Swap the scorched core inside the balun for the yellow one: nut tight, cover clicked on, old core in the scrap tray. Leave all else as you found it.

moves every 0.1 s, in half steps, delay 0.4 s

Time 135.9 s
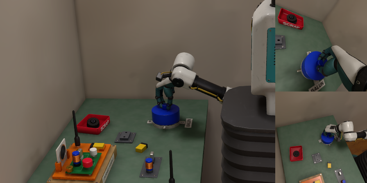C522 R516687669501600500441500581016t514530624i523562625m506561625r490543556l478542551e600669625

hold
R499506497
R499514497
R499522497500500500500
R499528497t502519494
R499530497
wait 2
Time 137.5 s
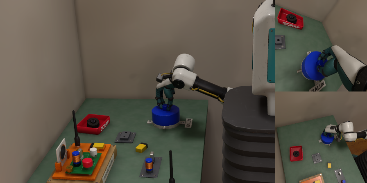C522 R516687669500600500441500581016t514530623i524561625m506561625r490543556l478542551e600669625

Rr500500501l500499501
Rt501505499i499496499r500499501
Rr500499501
Rt501504499r500499501l501500501
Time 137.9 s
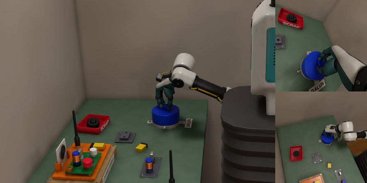C522 R516687669500600500441500581018t514529624i524562625m506562625r490543556l478542551e600669625

hold
Rr500500501
hold
Rt500504499l500500501
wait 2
Rt500502500i500498500m500499500
Rt501500500i500501500m500500501
Rt500498500i500502500m500502500
Rt500496500i500504500m500504500
Rt500492500i500509500m500509499r500500502l500499501
Rt501494500r500499505l501498503
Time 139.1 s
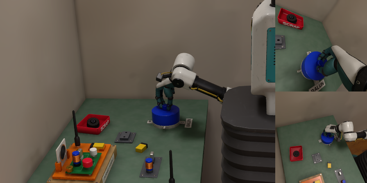C522 R516687669500600500441500581019t514529624i524563626m506562625r490542558l478541553e600669625

Rl500499504
Rr500499504l500499504
Rr500499503l500500502
Rr500500502l501500502
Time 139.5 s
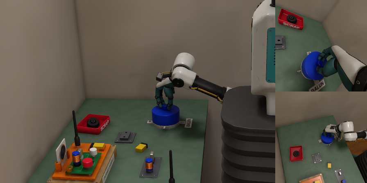C522 R516686669500600500441500581028t514525624i524568626m506567626r490542559l478541553e600669625

R499490497r500500502
R498476499
R498450499
R501428498
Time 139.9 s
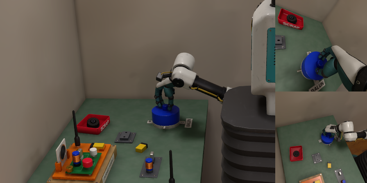C522 R516686669500600500441500581037t515521624i524573626m506572625r490541564l478539558e600669625

R499412497
R499406497
R499418497
R499438497
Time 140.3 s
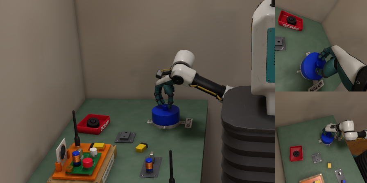C522 R516682669500600500441500581037t515521624i524573626m506572625r490541566l479539559e598669626

R499464497
R499482497
hold
hold
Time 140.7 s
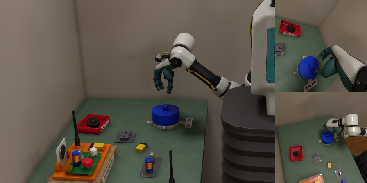C522 R516666669500600500441500581037t515521624i524573626m506572625r490541566l479539559e590667631

hold
hold
hold
hold
R501496498
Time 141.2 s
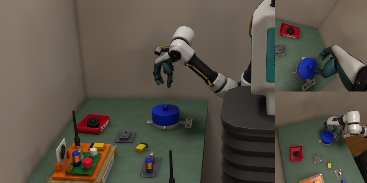C522 R516661669500600500441500581037t515521624i524573626m506572625r490541566l479539559e587666632

hold
hold
hold
hold
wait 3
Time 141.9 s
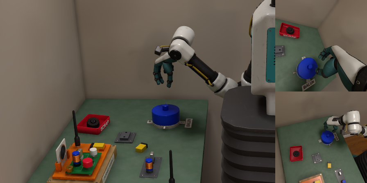C522 R516661669500600500441500581037t515521624i524573626m506572625r490541566l479539559e587666633

hold
hold
hold
hold
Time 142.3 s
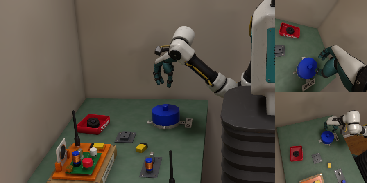C522 R516661669500600500441500581037t515521624i524573626m506572625r490541566l479539559e587666633

done
